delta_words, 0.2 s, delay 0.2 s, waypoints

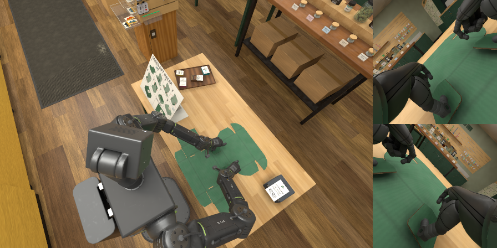R 306 1197 287, 15 98 14, 74 -21 65, 33, tips 24 7 91, 13 68 92, 5 37 62, -8 34 56, -18 33 50. L 232 1198 421, 20 98 6, -94 21 -29, 32, tips 21 -8 91, 13 -68 91, 5 -37 62, -8 -34 56, -18 -33 50. Base. Camera 1219, 1 90 44, 100 -1 0

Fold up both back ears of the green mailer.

R down 13 away 2 cw 1 close 3t492503499i500500500m500500500r500500500l500500500 L right 2 down 12 near 2 tipaway 0 close 2t496498499i500501500m500500500r500500500l501500500 B500500500
